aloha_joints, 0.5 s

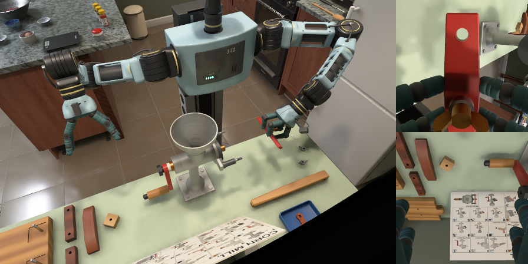R joints 115 122 -72 125 100 -100 -86, 300 -489 292, 50 0 -87, 0 100 0, 112, tips 19 -66 131, 19 66 131, -19 66 131, -19 -66 131. L joints 97 65 -107 126 -59 42 -49, 374 62 131, -3 -74 -67, -1 -67 74, 25, tips 19 20 108, 19 -21 109, -19 -21 109, -19 21 108. Torso joints 700. Base. Camera 835 -348 832, -62 21 -76, 37 93 -5
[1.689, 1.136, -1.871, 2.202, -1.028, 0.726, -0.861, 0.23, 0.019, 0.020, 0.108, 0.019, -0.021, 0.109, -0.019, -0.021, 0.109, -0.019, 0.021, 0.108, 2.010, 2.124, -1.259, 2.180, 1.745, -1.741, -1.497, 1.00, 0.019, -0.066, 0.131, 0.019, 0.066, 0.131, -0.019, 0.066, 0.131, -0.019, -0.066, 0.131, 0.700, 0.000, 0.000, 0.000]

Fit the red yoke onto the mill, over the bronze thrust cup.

[0.944, 0.813, -1.376, 1.985, -0.379, 0.430, -1.709, 0.09, 0.019, 0.013, 0.103, 0.019, -0.008, 0.100, -0.019, -0.008, 0.101, -0.019, 0.008, 0.101, 2.011, 2.127, -1.258, 2.182, 1.746, -1.741, -1.498, 1.00, 0.019, -0.066, 0.131, 0.019, 0.066, 0.131, -0.019, 0.066, 0.131, -0.019, -0.066, 0.131, 0.700, 0.000, 0.000, 0.000]
